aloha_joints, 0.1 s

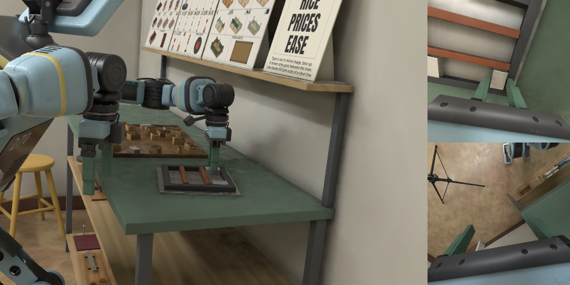R joints 141 71 -91 131 -75 98 -119, 380 -305 118, 0 0 -100, 0 100 0, 110. L joints 115 32 -76 85 82 -99 63, 588 183 34, 0 0 -100, -19 98 0, 35. Torso joints 319. Base. Camera 625 -1198 410, -3 98 -22, 100 5 8
[2.002, 0.554, -1.321, 1.482, 1.429, -1.731, 1.092, 0.32, 2.463, 1.237, -1.591, 2.288, -1.305, 1.712, -2.072, 1.00, 0.319, 0.000, 0.000, 0.000]

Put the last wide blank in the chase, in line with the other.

[2.021, 0.561, -1.307, 1.493, 1.445, -1.756, 1.092, 0.32, 2.463, 1.237, -1.591, 2.289, -1.305, 1.712, -2.072, 1.00, 0.319, 0.000, 0.000, 0.000]
